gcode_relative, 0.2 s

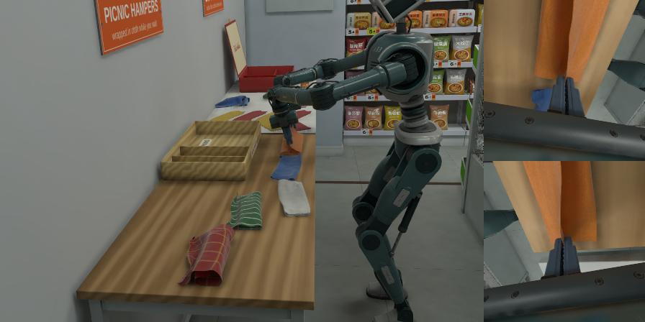R 461 -145 55, -24 1 -97, 97 0 -24, 2. L 467 86 55, -24 0 -97, -97 0 24, 2. Base. Camera 362 2136 706, 14 -93 -34, -99 -13 -4

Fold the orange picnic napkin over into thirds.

T1 G91 G1 X10.3 Y-0.3 Z-13.3 A0.2 B4.6 C0.1 S0.4
T2 G91 G1 X10.1 Y0.0 Z-13.7 A-0.1 B4.3 C0.0 S0.5
